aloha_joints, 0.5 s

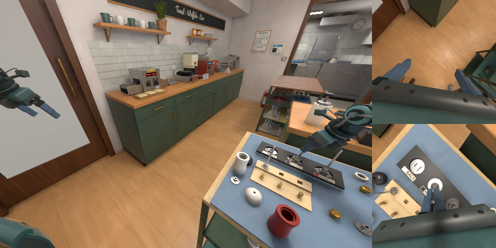R joints 109 53 -118 72 -72 61 -17, 605 -383 959, 34 14 -93, 49 -87 5, 5. L joints 143 72 -140 45 -69 82 -30, 444 695 1084, 39 0 -92, 3 -100 1, 110. Torso joints 359. Base. Camera 118 20 1311, 84 18 -51, 21 -98 0
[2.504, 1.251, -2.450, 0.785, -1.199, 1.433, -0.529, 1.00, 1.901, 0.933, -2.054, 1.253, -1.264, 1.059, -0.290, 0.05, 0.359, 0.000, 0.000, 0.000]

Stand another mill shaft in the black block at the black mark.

[2.511, 1.254, -2.450, 0.790, -1.203, 1.435, -0.526, 1.00, 1.869, 0.845, -2.049, 1.120, -1.215, 1.156, -0.336, 0.00, 0.359, 0.000, 0.000, 0.000]
